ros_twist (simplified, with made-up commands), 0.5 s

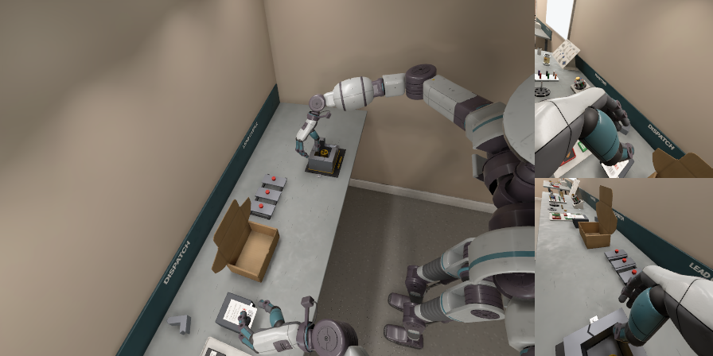R 686 -418 131, -28 16 -95, 74 66 -11, 43, tips 22 26 153, 34 90 154, 9 89 155. L 605 436 367, 71 -44 -55, -53 -85 0, 36, tips 22 -30 153, 34 -86 154, 9 -86 154. Base. Camera 370 550 1204, 35 -54 -77, -92 -35 -17

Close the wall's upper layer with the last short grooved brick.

right_twist: {linear: {x: 0.030, y: -0.036, z: 0.018}, angular: {x: 0.00, y: 0.01, z: 0.00}}
right_gripper: {position: 0.043}
right_thumb: {thumb_x: 0.000, thumb_y: 0.000, thumb_z: 0.000}
right_index: {index_x: 0.000, index_y: 0.000, index_z: 0.000}
right_middle: {middle_x: 0.000, middle_y: 0.000, middle_z: 0.000}
left_twist: {linear: {x: 0.000, y: 0.000, z: 0.000}, angular: {x: 0.00, y: 0.00, z: 0.00}}
left_gripper: {position: 0.036}
left_thumb: {thumb_x: 0.000, thumb_y: 0.000, thumb_z: 0.000}
left_index: {index_x: 0.000, index_y: 0.000, index_z: 0.000}
left_middle: {middle_x: 0.000, middle_y: 0.000, middle_z: 0.000}
cmd_vel: {linear: {x: 0.000, y: 0.000}, angular: {z: 0.000}}
